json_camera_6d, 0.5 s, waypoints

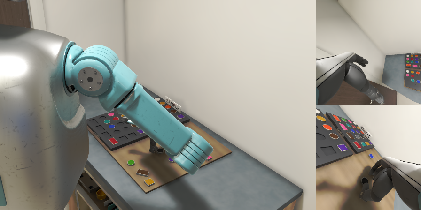R 8 159 1310, -3 86 51, 65 -37 66, 17, tips 17 24 106, 17 70 108, 6 44 74. L -321 -410 1127, -3 86 51, -10 51 -86, 96, tips 15 12 123, 21 -106 124, 4 -106 125. Base. Camera 830, 3 -86 -51
{"right": {"position": [0.008, 0.159, 1.310], "rotation": [-0.761, -0.349, 0.548, 0.649, -0.373, 0.663], "gripper": 0.017, "thumb": [0.017, 0.024, 0.106], "index": [0.017, 0.070, 0.108], "middle": [0.006, 0.044, 0.074]}, "left": {"position": [-0.321, -0.410, 1.127], "rotation": [0.995, 0.073, -0.073, -0.100, 0.505, -0.857], "gripper": 0.096, "thumb": [0.015, 0.012, 0.123], "index": [0.021, -0.106, 0.124], "middle": [0.004, -0.106, 0.125]}, "base": [0.000, 0.000, 0.000]}

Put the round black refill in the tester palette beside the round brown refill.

{"right": {"position": [0.008, 0.173, 1.319], "rotation": [-0.760, -0.349, 0.548, 0.649, -0.373, 0.663], "gripper": 0.017, "thumb": [0.017, 0.025, 0.106], "index": [0.017, 0.070, 0.108], "middle": [0.006, 0.044, 0.074]}, "left": {"position": [-0.321, -0.410, 1.127], "rotation": [0.995, 0.073, -0.073, -0.100, 0.505, -0.857], "gripper": 0.096, "thumb": [0.015, 0.012, 0.123], "index": [0.021, -0.106, 0.124], "middle": [0.004, -0.106, 0.125]}, "base": [0.000, 0.000, 0.000]}
